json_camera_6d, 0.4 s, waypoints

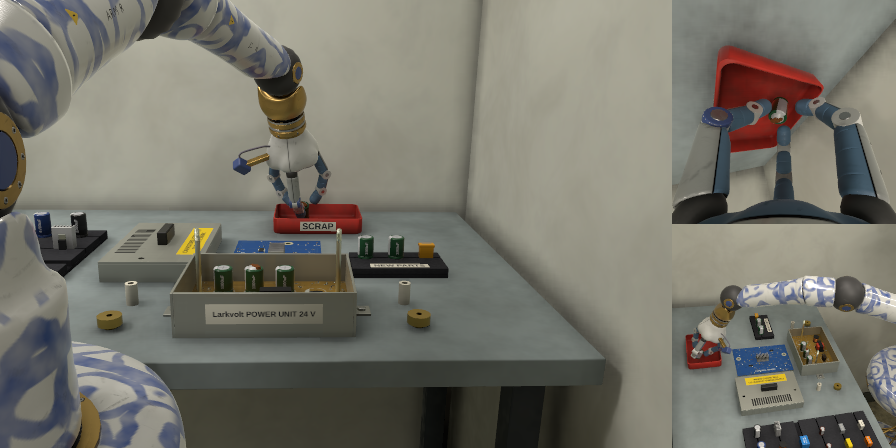R -62 -39 1024, 10 76 65, 3 -65 76, 33, tips 0 -25 147, 21 12 146, -21 12 146. Base. Camera 274, 2 -96 -26
{"arm": {"position": [-0.062, -0.039, 1.024], "rotation": [-0.994, 0.059, 0.087, 0.027, -0.652, 0.757], "gripper": 0.033, "thumb": [0.000, -0.025, 0.147], "index": [0.021, 0.012, 0.146], "middle": [-0.021, 0.012, 0.146]}, "base": [0.000, 0.000, 0.000]}

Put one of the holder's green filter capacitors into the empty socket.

{"arm": {"position": [-0.062, -0.045, 1.022], "rotation": [-0.994, 0.059, 0.087, 0.027, -0.652, 0.758], "gripper": 0.033, "thumb": [0.000, -0.024, 0.147], "index": [0.021, 0.012, 0.146], "middle": [-0.022, 0.012, 0.147]}, "base": [0.000, 0.000, 0.000]}
